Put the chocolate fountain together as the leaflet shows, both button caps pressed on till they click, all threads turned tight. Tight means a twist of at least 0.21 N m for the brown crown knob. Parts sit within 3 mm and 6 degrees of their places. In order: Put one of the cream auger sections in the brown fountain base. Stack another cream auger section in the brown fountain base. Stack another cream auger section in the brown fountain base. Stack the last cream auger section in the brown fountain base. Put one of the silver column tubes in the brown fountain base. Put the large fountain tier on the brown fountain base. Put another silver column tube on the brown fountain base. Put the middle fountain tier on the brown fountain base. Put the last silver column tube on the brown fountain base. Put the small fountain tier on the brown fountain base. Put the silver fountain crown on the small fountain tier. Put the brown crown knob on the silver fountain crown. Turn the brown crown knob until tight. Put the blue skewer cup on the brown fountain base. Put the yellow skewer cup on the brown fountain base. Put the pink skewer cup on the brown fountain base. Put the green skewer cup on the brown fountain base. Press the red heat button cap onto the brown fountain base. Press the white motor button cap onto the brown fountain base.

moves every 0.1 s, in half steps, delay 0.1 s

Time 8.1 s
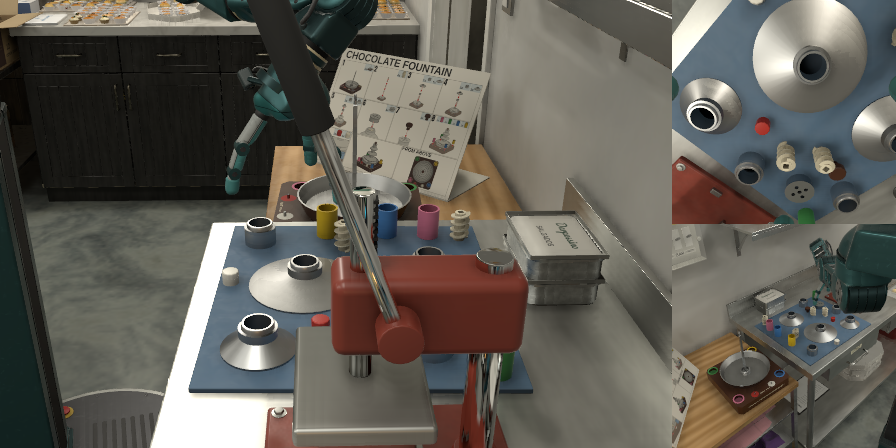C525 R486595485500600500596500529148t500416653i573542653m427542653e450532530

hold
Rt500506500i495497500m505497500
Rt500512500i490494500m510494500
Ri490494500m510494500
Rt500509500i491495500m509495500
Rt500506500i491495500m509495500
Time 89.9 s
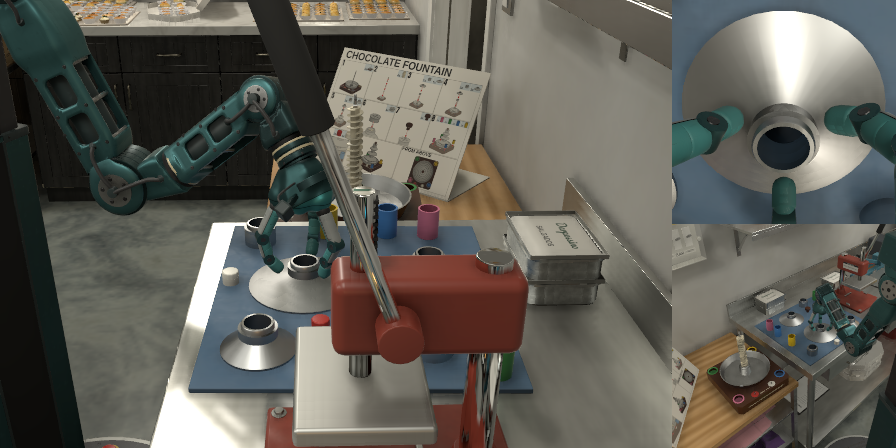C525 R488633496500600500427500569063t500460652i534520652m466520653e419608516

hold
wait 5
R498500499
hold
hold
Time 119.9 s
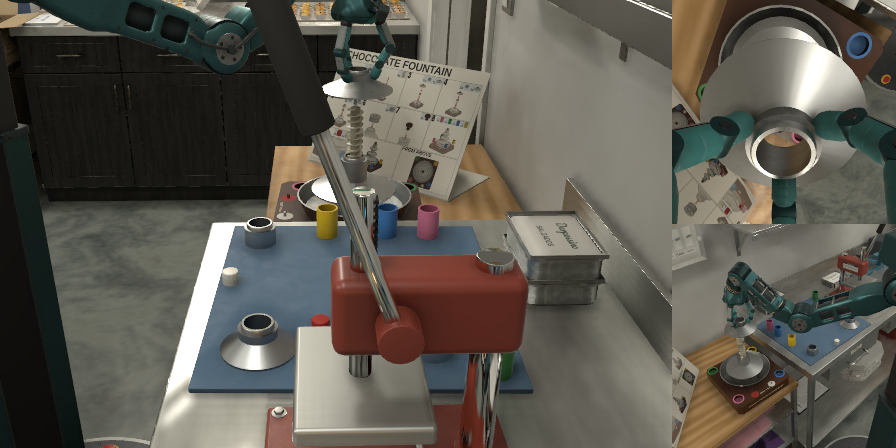C525 R509586598500600499400500507046t500468653i527516653m473516653e449567567

R498532506
R500530500
hold
hold
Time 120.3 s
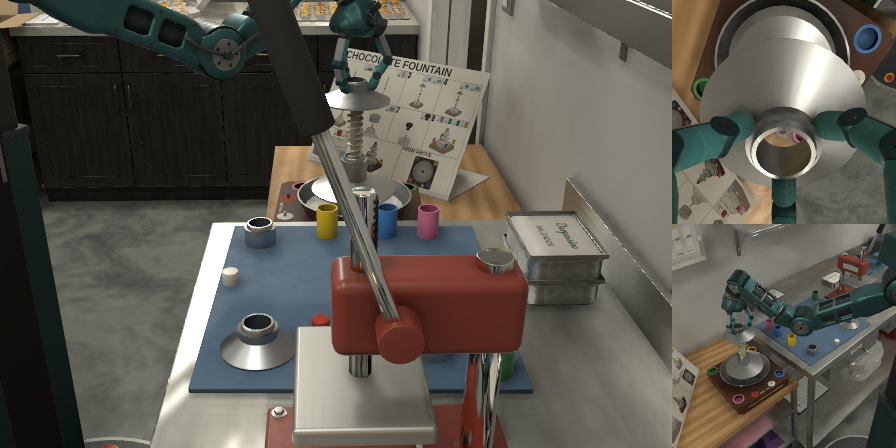C525 R509592600499600500400499506046t500468653i527516653m473516653e447570567

hold
hold
R498506499498500499500
R500516500
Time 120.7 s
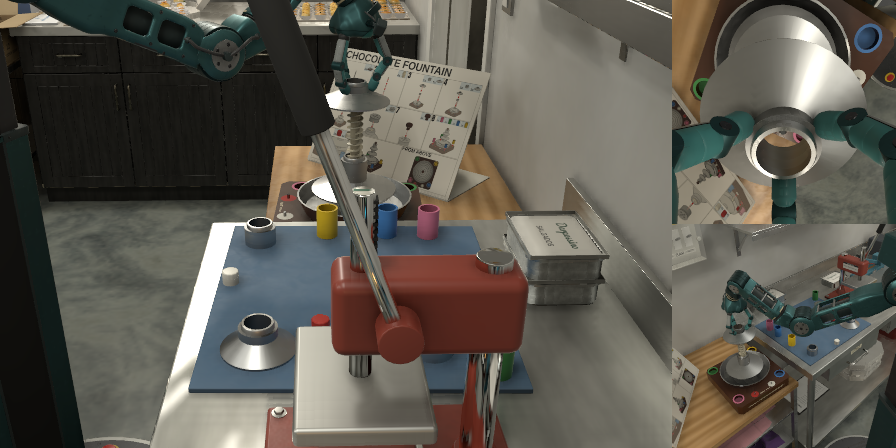C525 R508593600500600500400500506046t500468653i527516653m473516653e447570567

R500520500500500497500
R500518500
R498518499
R498516499
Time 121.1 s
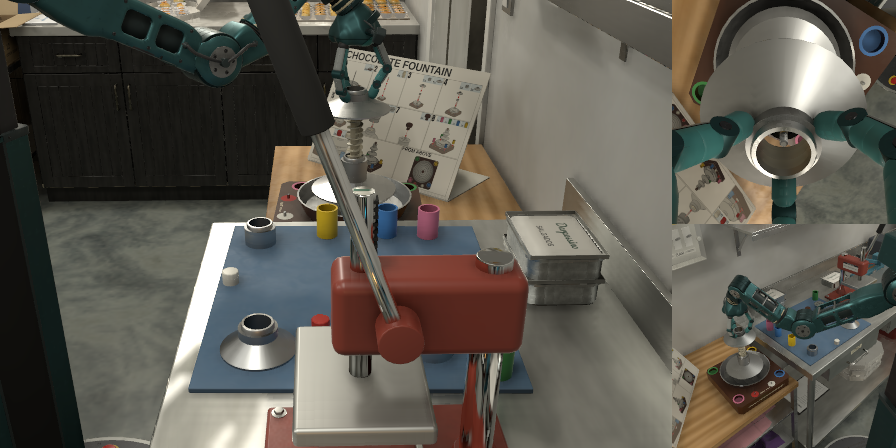C525 R509596600501600500400501506046t500468653i527516653m473516653e446572567

hold
R500502500
hold
hold
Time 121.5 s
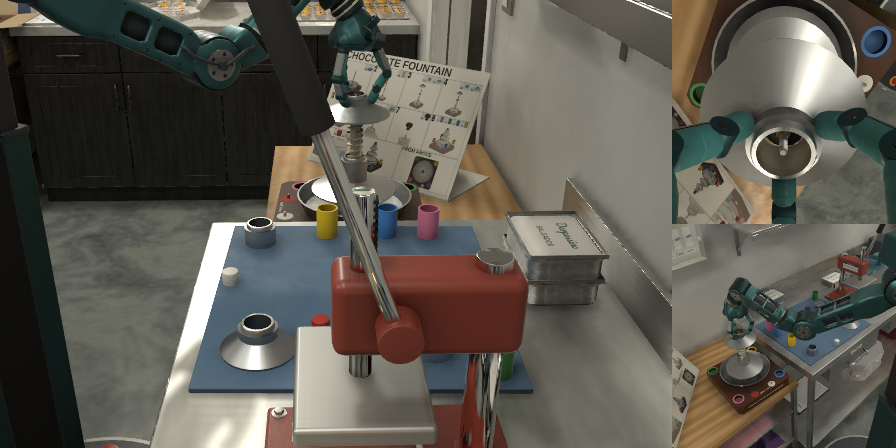C525 R509598600501600500400501506046t500468653i527516653m473516653e445574566

R498518499
R498540499
R498562499
R500566500
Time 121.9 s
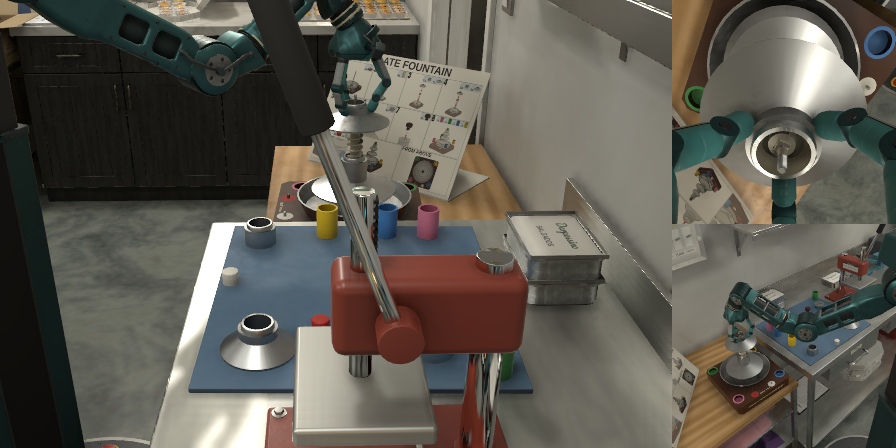C525 R509606600501600499400501506046t500468653i527516653m473516653e444577565

R498566499
R498558499
R500542500
R500528500m511492496
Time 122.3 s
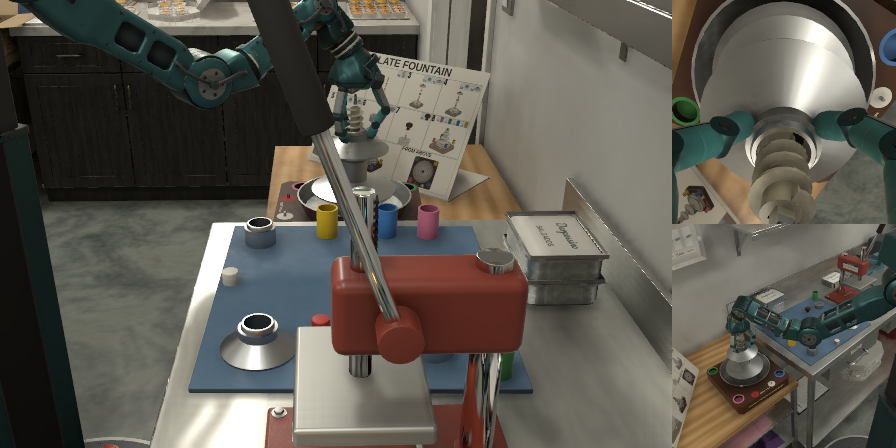C525 R508617600501600499400501506046t500468653i527516653m473516653e441581563

R500512500m511492496
Rm511492496
Rm511492496
Rm511492496
R498500499t500507498i492495497m508494497
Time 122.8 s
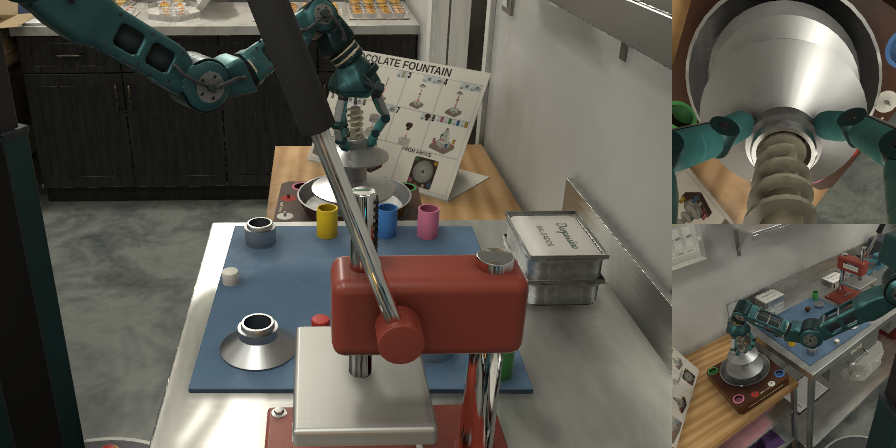C525 R509620600501600500400501506046t500468653i527516653m473516653e441582562

Rt500502499i497498499m503498499
R500498500t500499500i501500500m499500500
Rt500499500i501501500m499501500
R500498500500502500500t500498500i502501500m498501500
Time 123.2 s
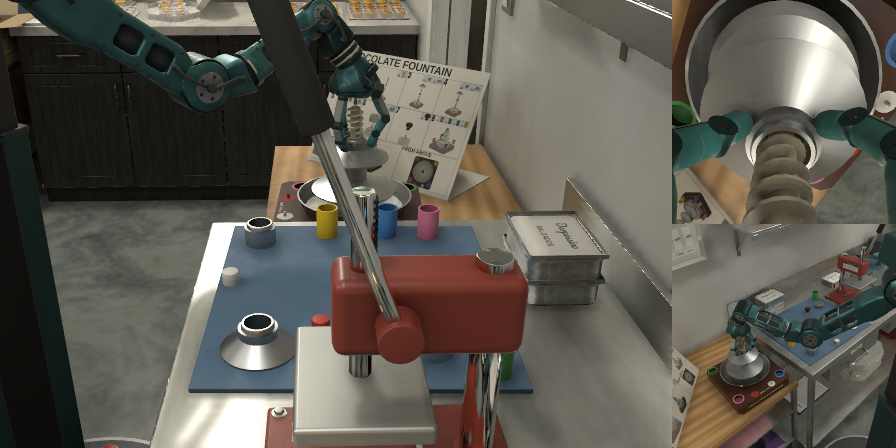C525 R509620600501600500400501506049t500467653i528516653m472516653e441582562

Rt500497500i502501500m498501500
Rt500494500i505503500m495503500
Ri505503500m494503500
hold
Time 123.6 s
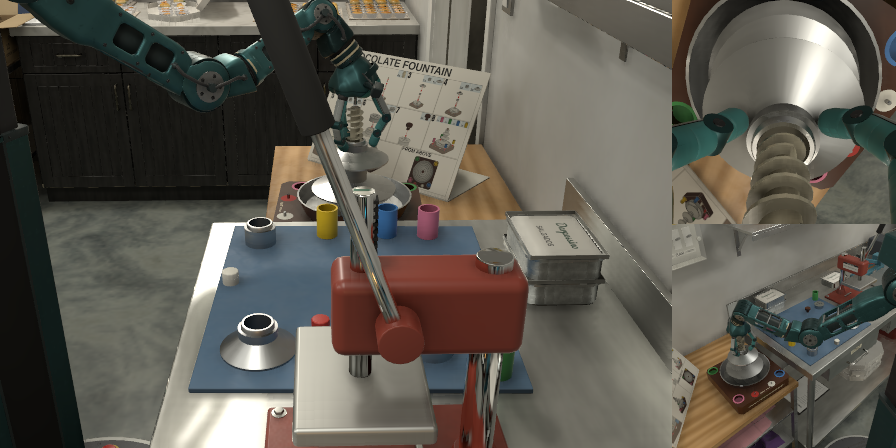C525 R508620600501600500400501507059t500462653i533519653m468519653e441582563

hold
R500480500t500498500i502501500
R498460499t500498500m498501500
R498454496t500498500
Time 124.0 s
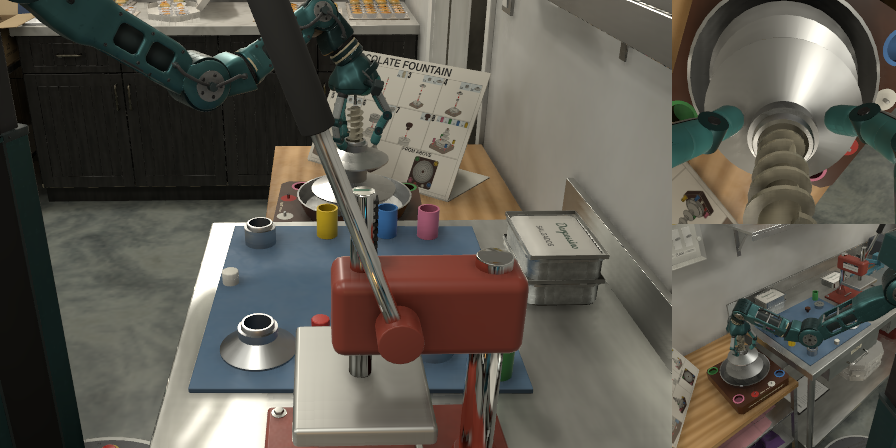C525 R508616600501600500400501507065t500459653i535520653m465520653e441581563

R492466488
R475478468499502502500
R459490446499504502500
R446500428499506502500
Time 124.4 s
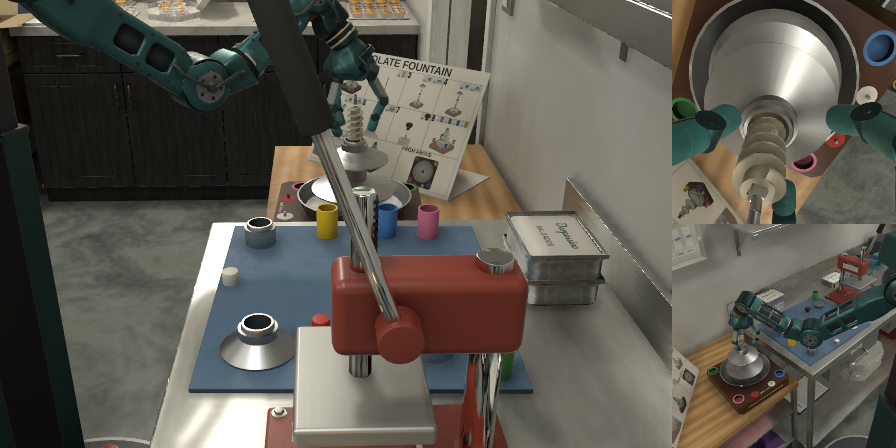C525 R504611594501600499400501508066t500458653i536521653m464521653e439585560

R440508417499508502500
R436514411499508502500
R438516410500508503500
R441518410500508503500
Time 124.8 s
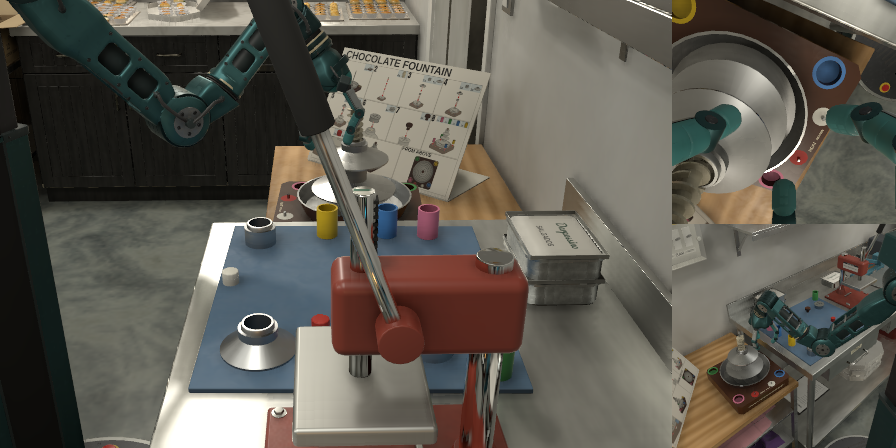C525 R491613576501600500401501514066t500458653i536521653m464521653e431597550

R442520411499508502500
R443522409499508502500
R445524408499506502500
R448526408499506502500
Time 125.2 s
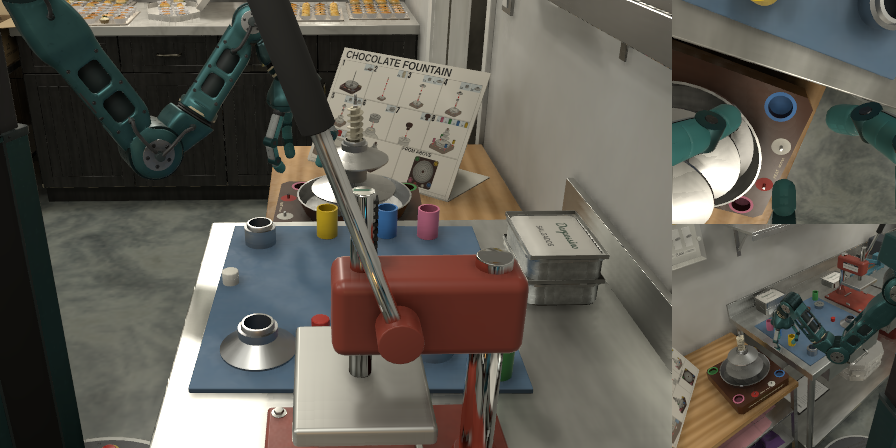C525 R479617558501600500402501519066t500458653i536521653m464521653e420606539

R450528407499506502500
R455528408
R461526411499504502500
R472520428500504500500
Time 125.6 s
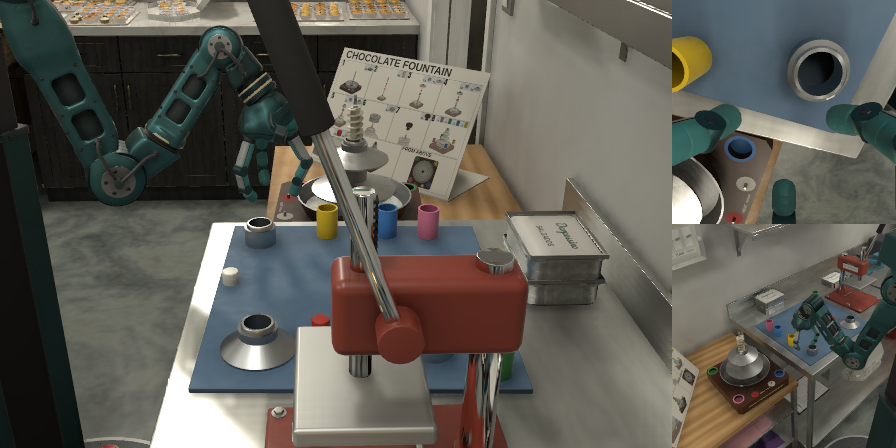C525 R471622541500600500402500522066t500458653i536521653m464521653e411611530

R482512450
R492506475
hold
R500500500
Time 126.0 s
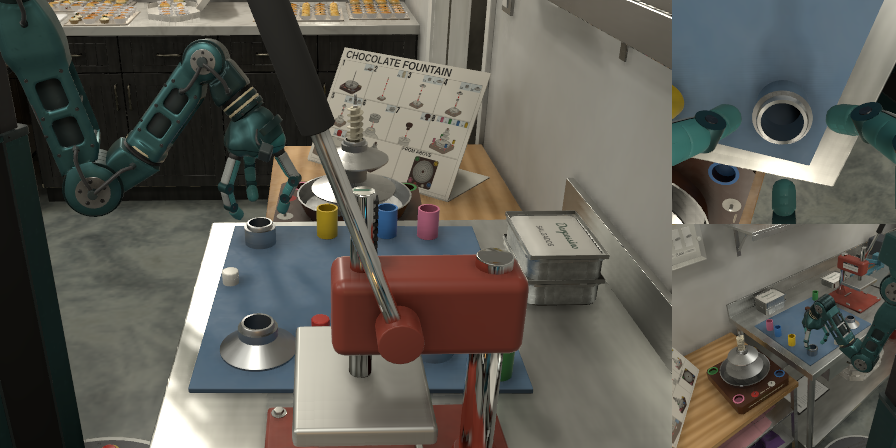C525 R467625532500600500403500523066t500458653i536521653m464521653e404613525

hold
R500502500
R501516498
R501532498499502502500
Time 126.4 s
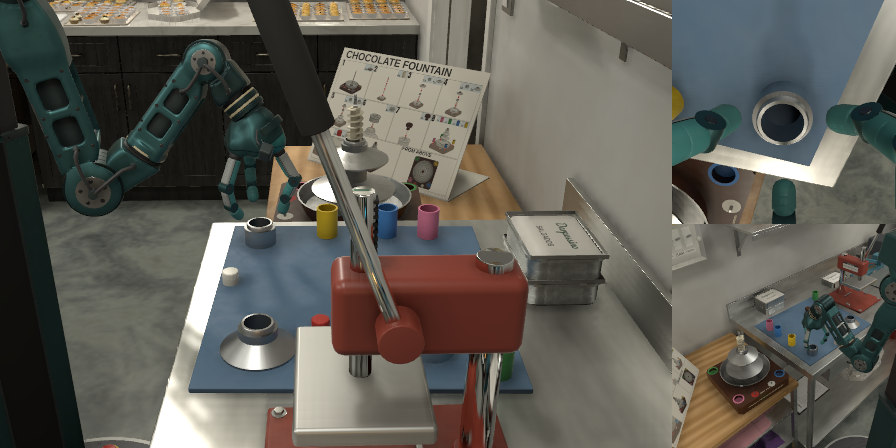C525 R467625532500600500403500523066t500458653i536521653m464521653e404613525

R501542498
R503544500500500500500
R500538500
R500528500
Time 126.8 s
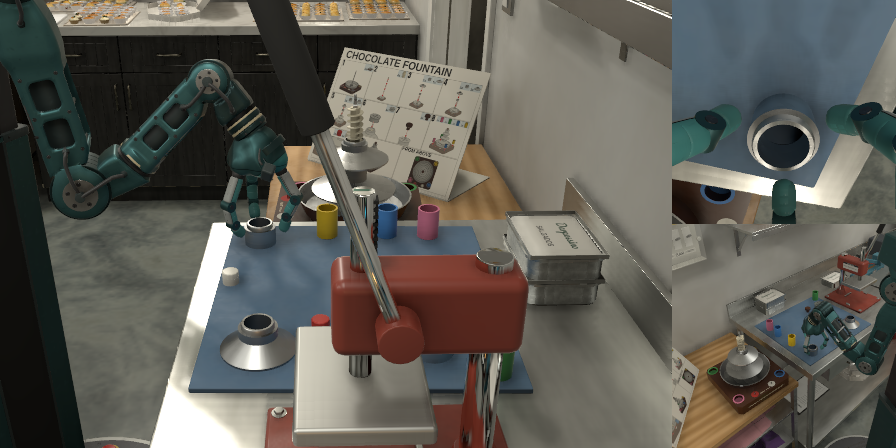C525 R468634532499600500403499524066t500458653i536521653m464521653e398614524

R500514500
R500504500
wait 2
Rt500505500i495497500m505497500
hold
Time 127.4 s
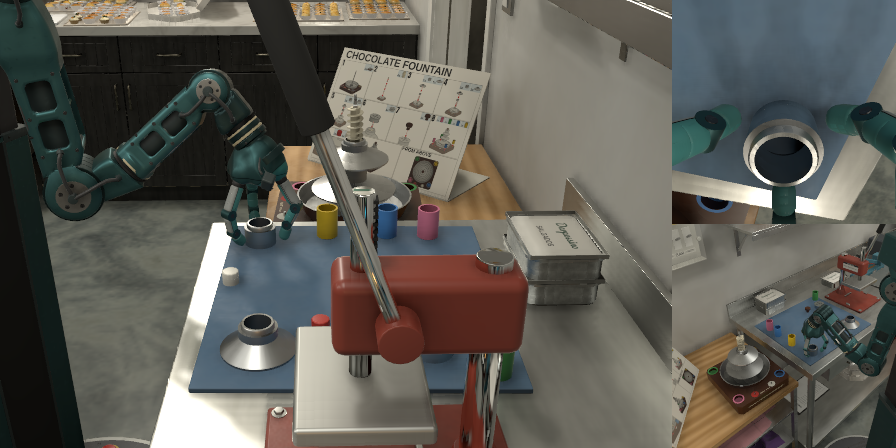C525 R468636532500600500403500524066t500458653i536521653m464521653e397614523

Rt500505500m505497500
Rt500506500i495497500m505497500
Rt500505500i495497500m505497500
Rt500505500i495497500m505497500
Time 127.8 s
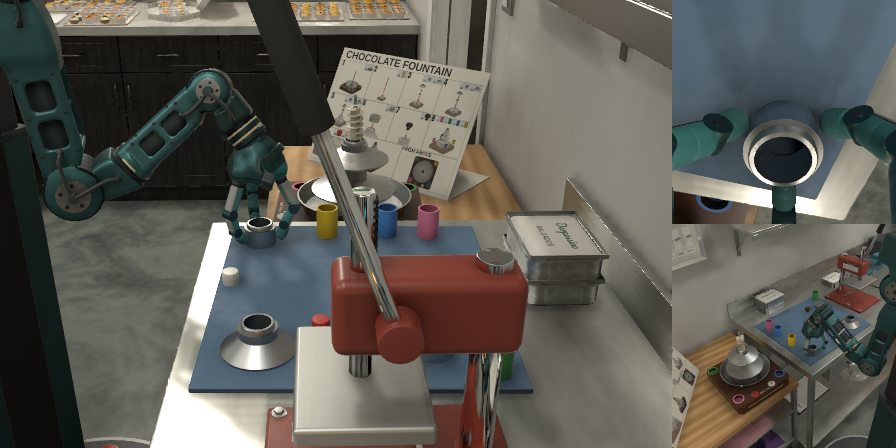C525 R468636532500600500403500524054t500464653i530518653m469518653e396614523

Ri495497500m505497500
Rt500502499i498499499m502499499
Rt500505498i494497497m506497497
Rt500508497i490494496m510494496
Rt500510497i487493495m512493495
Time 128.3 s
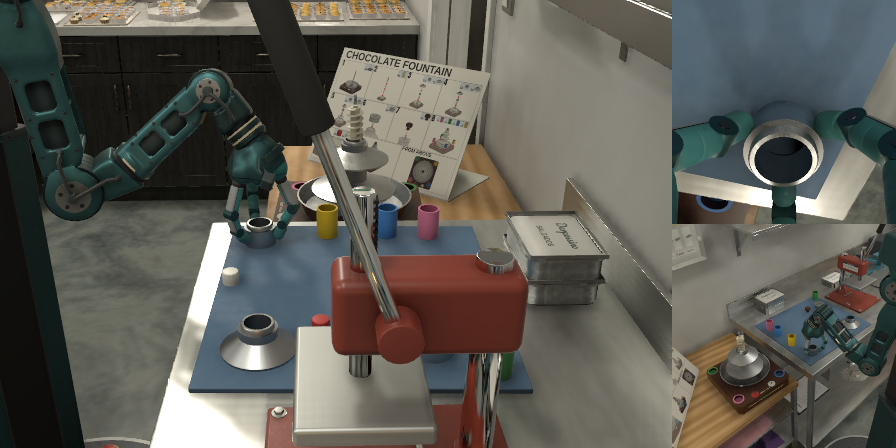C525 R468636532500600500403500524047t500468652i527516652m473516653e396614523

hold
R500490500
R503472503
R514452515
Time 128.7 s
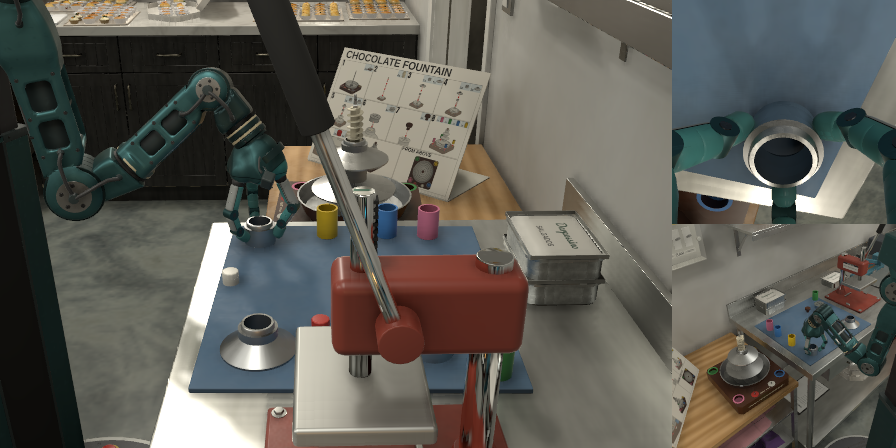C525 R468634532500600500403500524045t500468652i527515652m474515652e398614524

R531442535
R547438553502498501500
R556440567
R558442574503496500500
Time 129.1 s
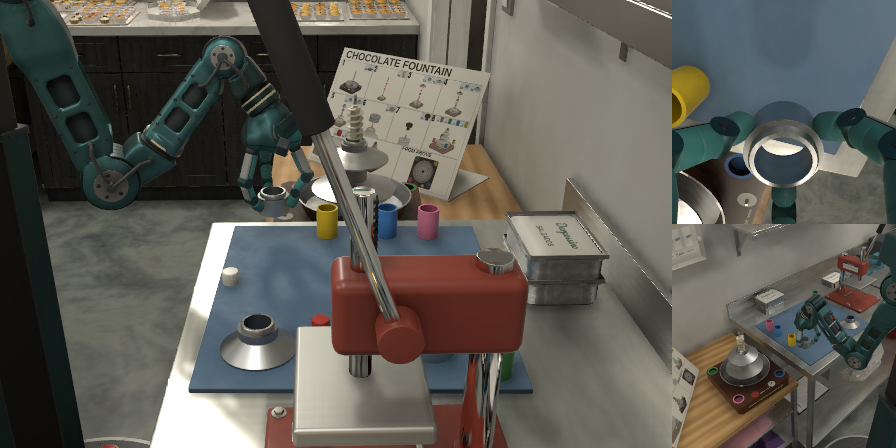C525 R475623540500600500403500523045t500469652i527515652m474515652e409611528

R558444576503494500500
R558444576503494500500
R557444578503496500500
R554444578503496500500
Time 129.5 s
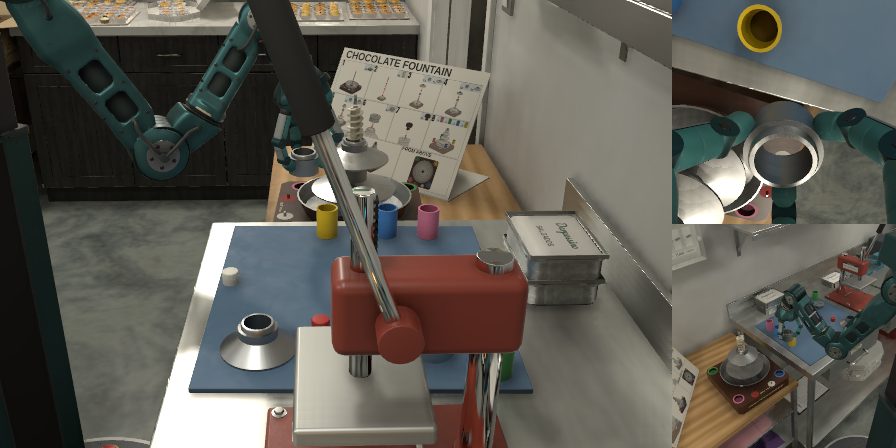C525 R487611556499600501402499519045t500468652i527515652m474515652e427603538

R553442580501494498500
R549442581
R545440583501496498500
R538440585498496499500
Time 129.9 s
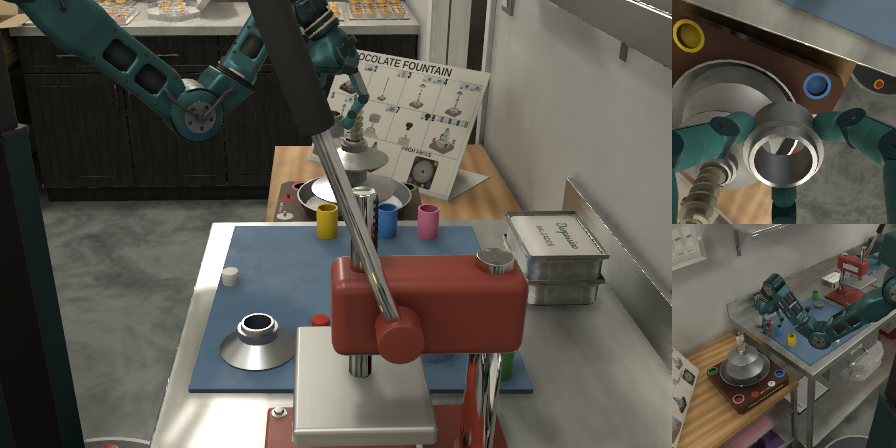C525 R498600572499600502401499516045t500468652i527515652m474515652e439591550

R532442588498496499500
R530454591498496499500
R529470589498498499500
R524490573
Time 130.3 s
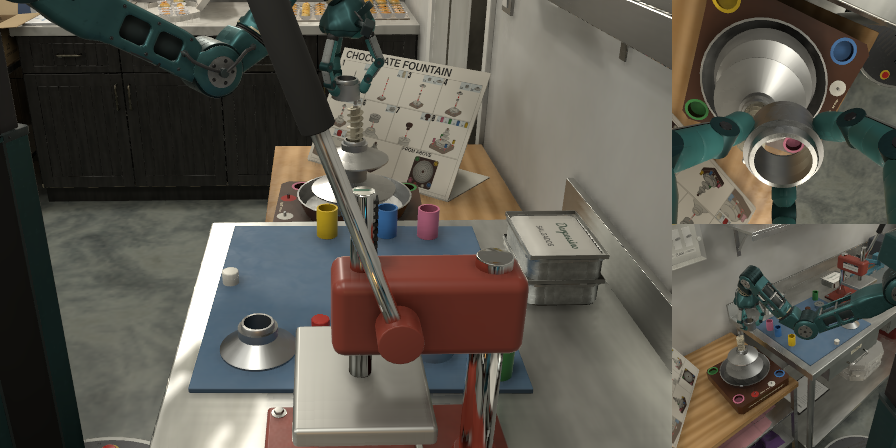C525 R505589591499600500401499514045t500468652i527515652m474515652e446576562

R519508548
R513524522
R505534507
R500530500
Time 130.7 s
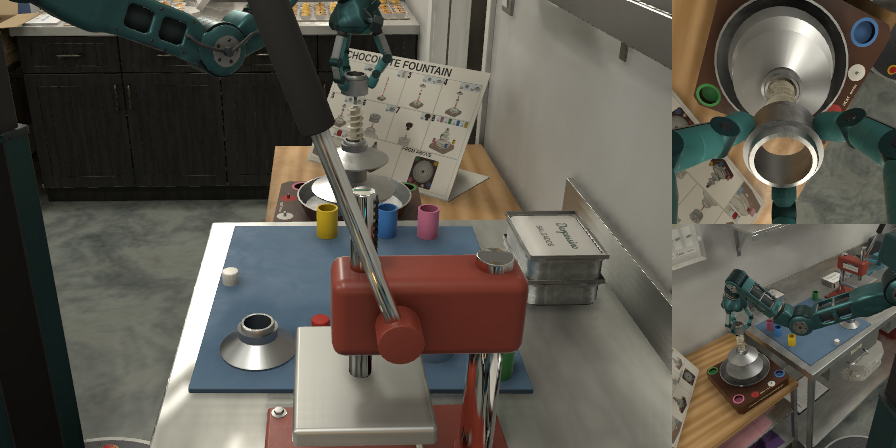C525 R509593600499600500401499514045t500468652i527515652m474515652e447569568

R498516499
hold
hold
R501506498498498499500
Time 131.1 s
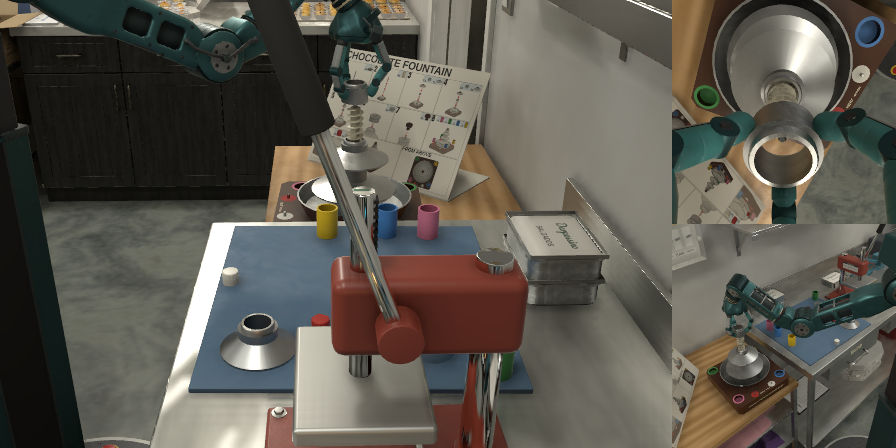C525 R508595600500600500401500514045t500468652i527515652m474515652e446571567

R501512498497498497500
R501516498497500497500
R500516500
R500516500
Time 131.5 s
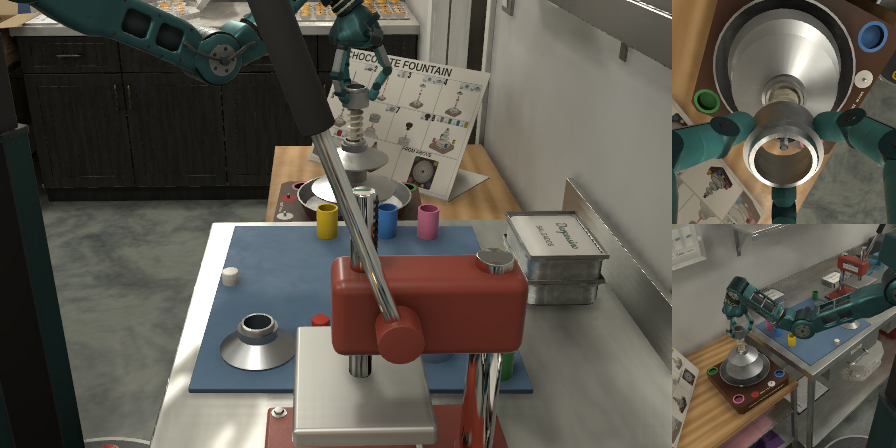C525 R509597600501600498401501513045t500468652i527515652m474515652e446572567

R500516500
R500514500
R498512499
hold
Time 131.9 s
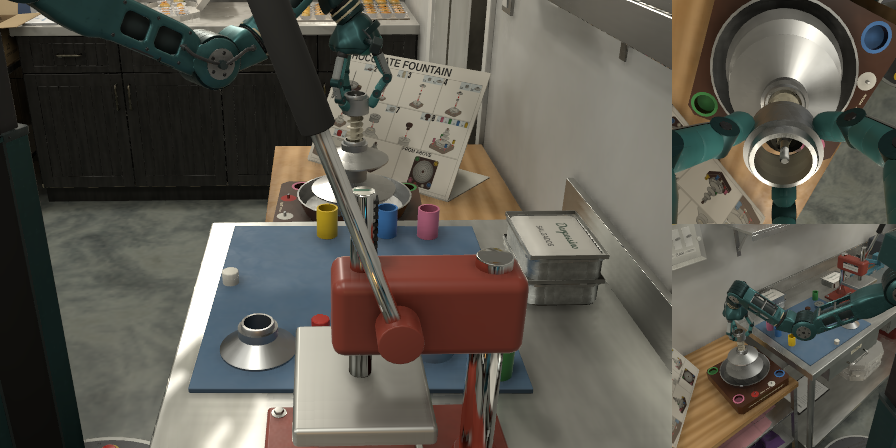C525 R509601600501600498401501513045t500468652i527515652m474515652e445574567

R500502500
hold
hold
R500520500
R500542500
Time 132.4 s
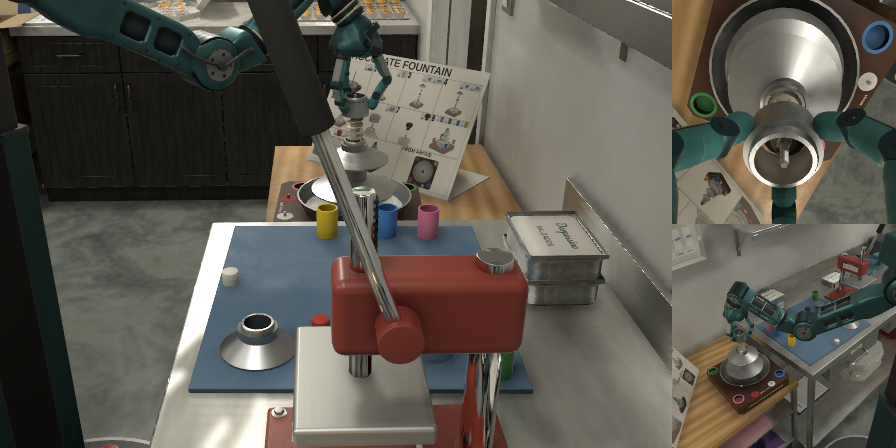C525 R509601600501600498401501513045t500469652i527515652m474515652e444574566

R498558499i489492496m511494496
R500556500
R498546499
R498530499i489492496
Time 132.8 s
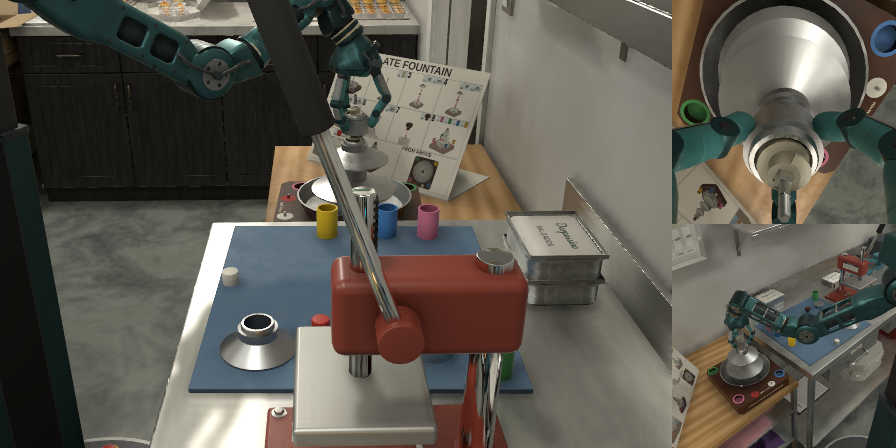C525 R509613600501600498401501513045t500468652i527515652m474515652e442579565

R498516499i489492496
R500504500i489492496
Ri489492496
Ri489492496
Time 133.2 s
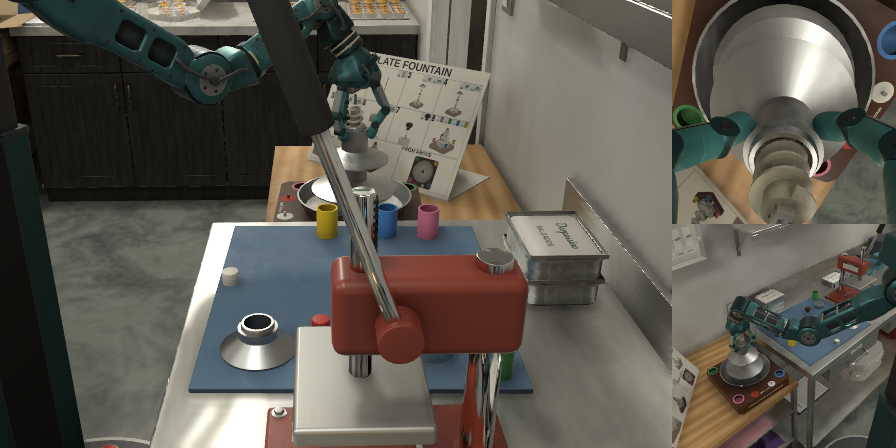C525 R509616600501600498401501513045t500469652i527515652m474515652e442580564

Rt500507498i492494497m508495498
Rt500502499i497498499m503498499
R500500500t500499500i501500500m499500500
R500500500500502500500t500499500i501501500m499501500
Rt500498500i502501500m498501500
Rt500498500i502501500m498501500
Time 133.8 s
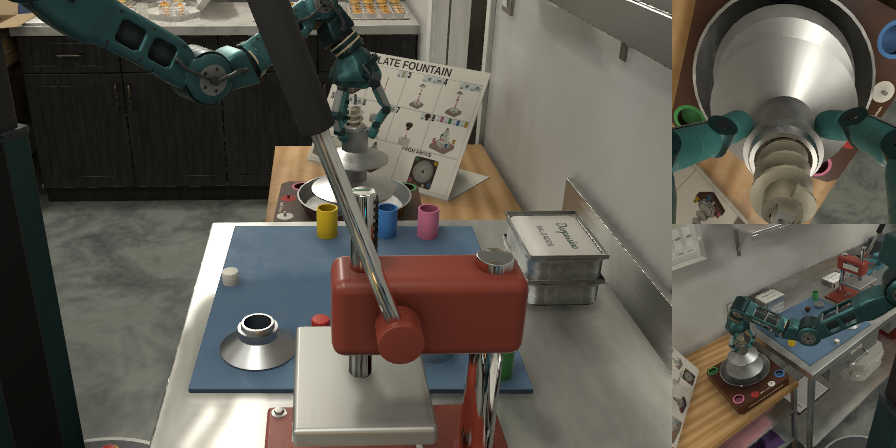C525 R509616600501600498401501514049t500467652i528516652m472516652e442579564

Rt500494500i505503500m495503500
Rt500492500i507504500m492504500
hold
hold
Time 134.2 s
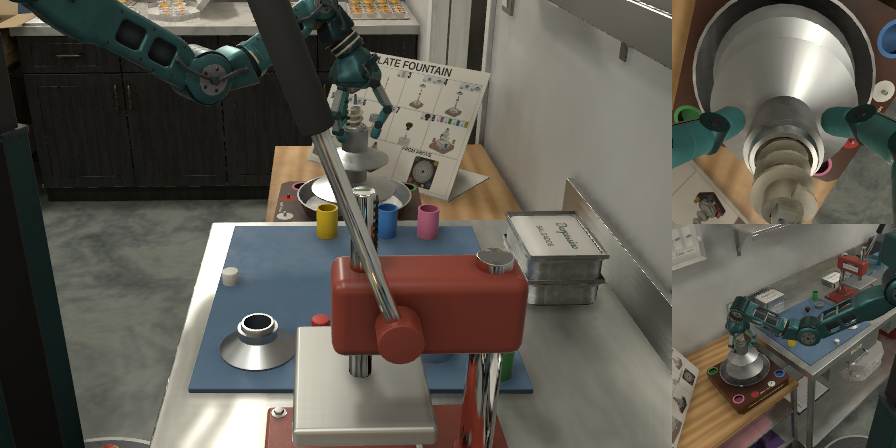C525 R509616600501600498401501514064t500459652i535520653m465520653e442579564

R500478500t500501500i499500500m501500500
R498458499i499499500
R494450495
R486458485
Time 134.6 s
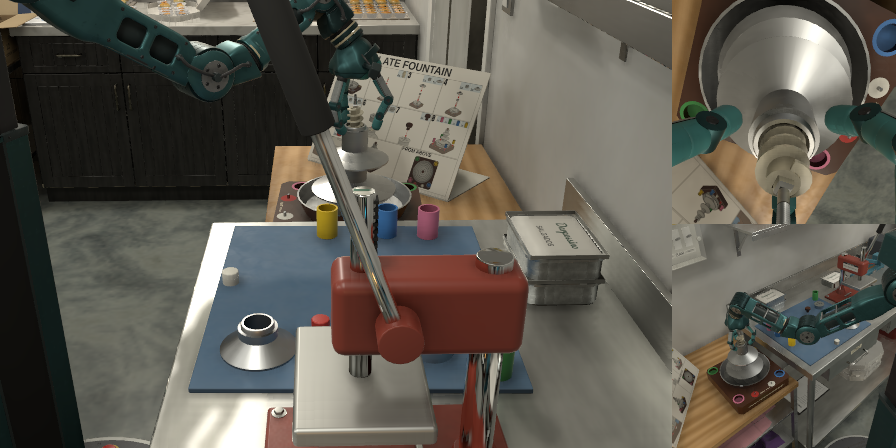C525 R508609600501600499401501514063t500460652i535520653m465520653e443578565

R474470462500506500500
R460486436500510500500
R452502414502514501500
R454508403503516500500
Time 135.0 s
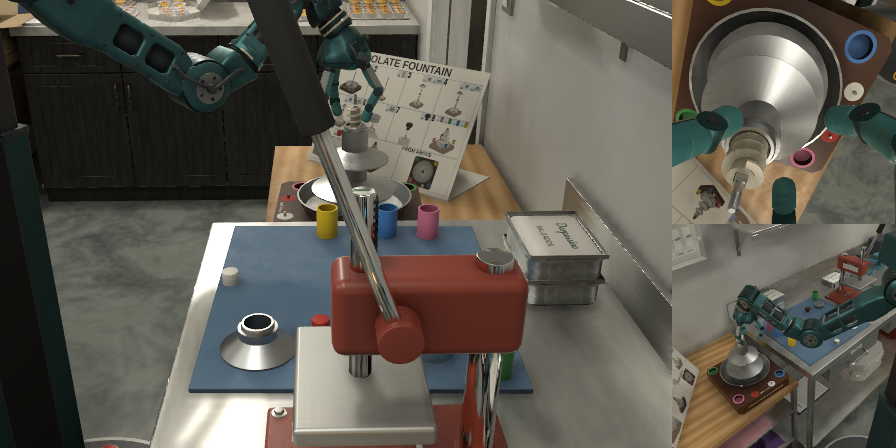C525 R502605591502600499402502518063t500460652i535520653m466520653e441582562

R458514395502518501500
R461516395502518501500
R466516395502518501500
R471516393500518500500
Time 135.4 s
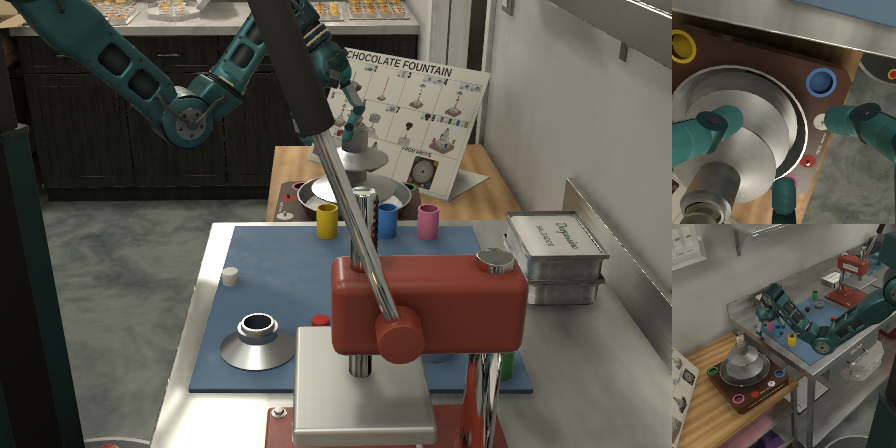C525 R494608570502600501405502531063t500460652i535520653m466520653e435594551

R472518392500520500500
R473518393502520501500
R476518393500520503500
R479516392499522502500
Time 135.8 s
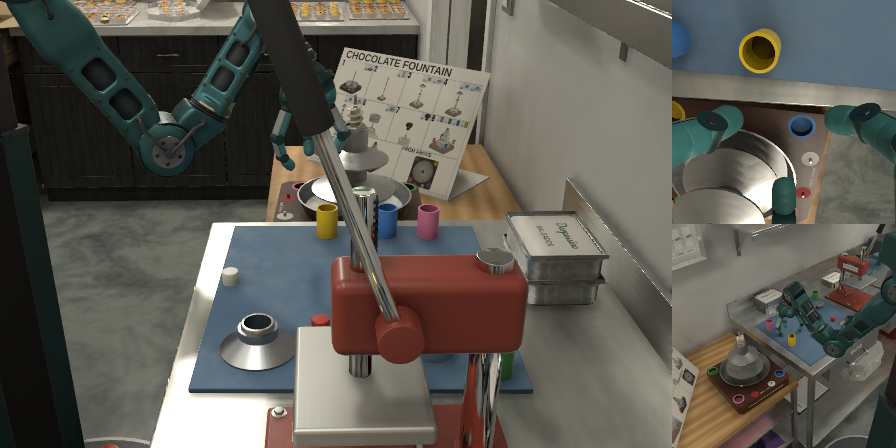C525 R488611547503600503410501544063t500460652i535520653m466520653e429602539

R479516392499522502500
R482516392500522500500
R482516392499522502500
R483516391499522502500
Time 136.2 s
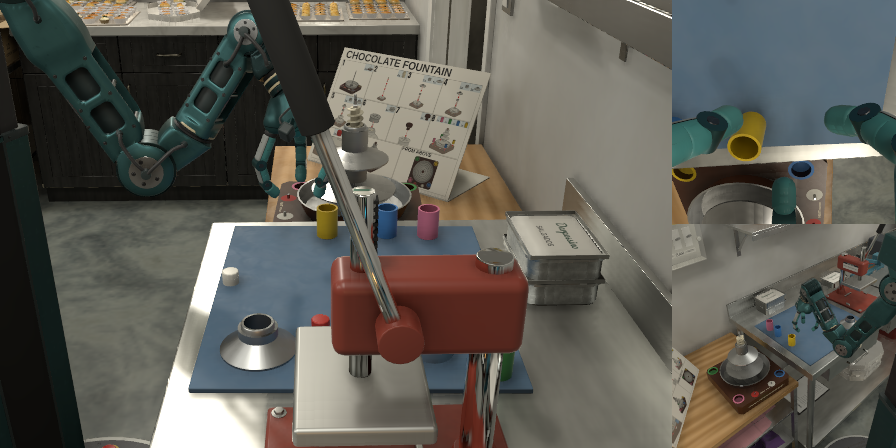C525 R484614525503600503418501557063t500460652i535520653m466520653e425606528

R485516392499522502500
R485516392499524502500
R486516393499524502500
R487516392499524502500
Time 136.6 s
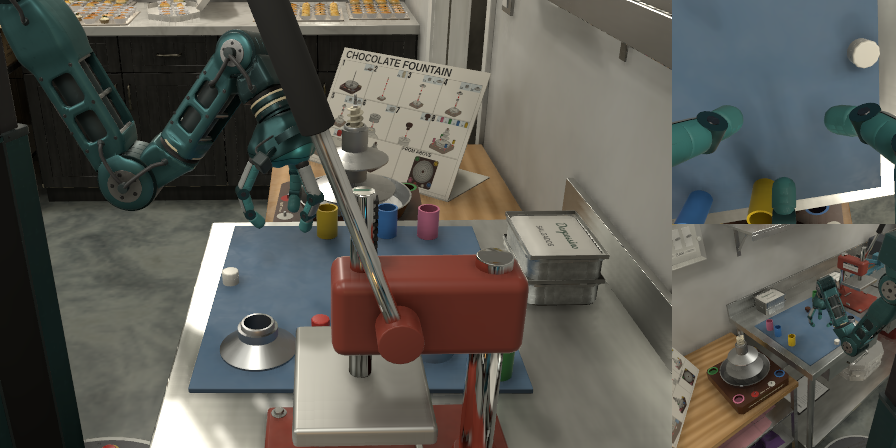C525 R480618502502600502429499570063t500460652i535520653m466520653e421607519

R487514392499522502500
R487514392497522500500
R487514392496522502500
R486514393496520502500
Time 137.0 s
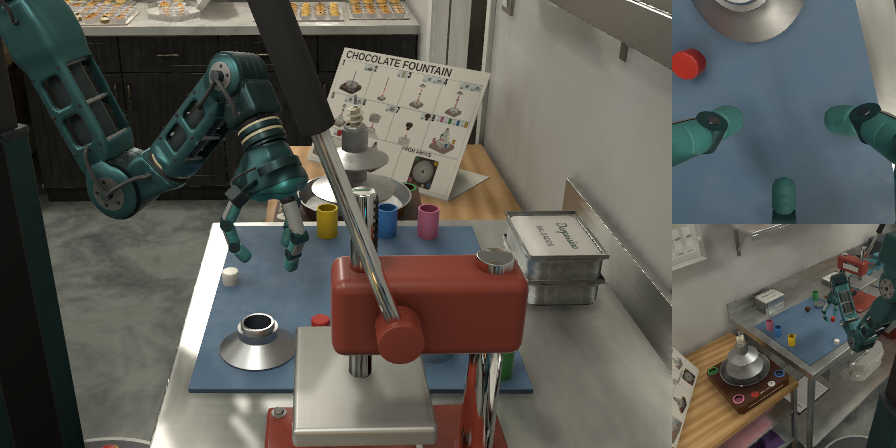C525 R478621479501600502441499581063t500460652i535520653m466520653e420607510

R486514396497520500500
R487512405497518500500
R489510427497514500500
R492506451497508500500
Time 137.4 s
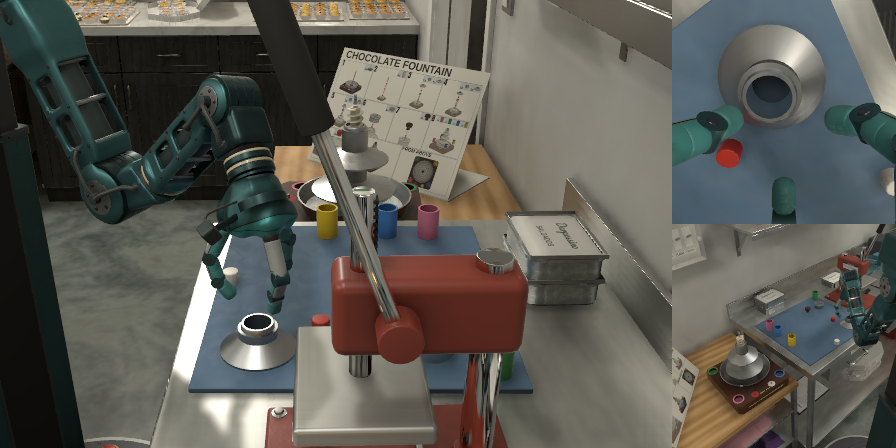C525 R475624457500600501454499589063t500460652i535520653m466520653e421605501

R495502478
R498500493
hold
hold
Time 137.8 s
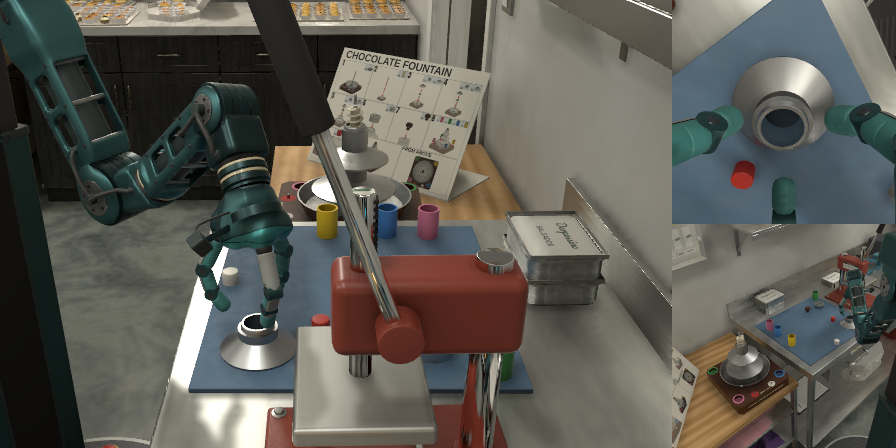C525 R474624454500600500455500589063t500460652i535520653m466520653e421605499

R500514500500502500500
R502526501
R502534501
R500534500
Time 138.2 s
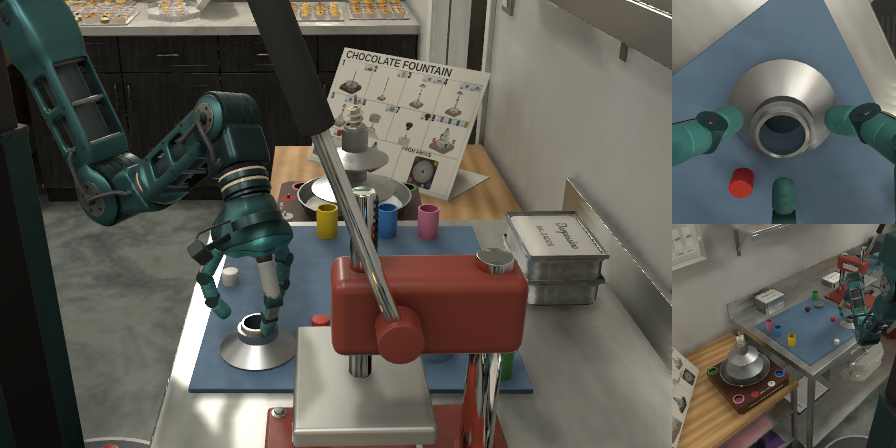C525 R474628454500600500455500590063t500460652i535520653m466520653e420605500

R500528500
R500520500500500500500
R500510500
hold
